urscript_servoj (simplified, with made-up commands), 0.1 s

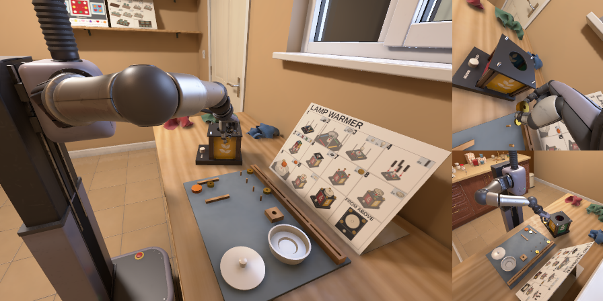R joints 111 58 64 118 -100 -44 27, 484 -91 151, 0 -1 -100, 79 61 -1, 8, tips 13 25 104, 12 55 105, 5 37 56, -8 34 51. Torso joints 822. Base. Camera 233 -715 458, 33 82 -47, 93 -36 2
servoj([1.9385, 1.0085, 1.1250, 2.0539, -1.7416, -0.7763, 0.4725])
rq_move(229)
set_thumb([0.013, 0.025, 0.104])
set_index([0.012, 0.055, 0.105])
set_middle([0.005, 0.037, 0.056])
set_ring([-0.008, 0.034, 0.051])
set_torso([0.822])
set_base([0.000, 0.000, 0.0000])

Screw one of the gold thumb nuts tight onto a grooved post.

servoj([1.8613, 0.7473, 1.2414, 1.7501, -1.4164, -0.7629, 0.0567])
rq_move(255)
set_thumb([0.014, 0.044, 0.097])
set_index([0.016, 0.036, 0.098])
set_middle([0.005, 0.037, 0.054])
set_ring([-0.008, 0.034, 0.049])
set_torso([0.820])
set_base([0.000, 0.000, 0.0004])
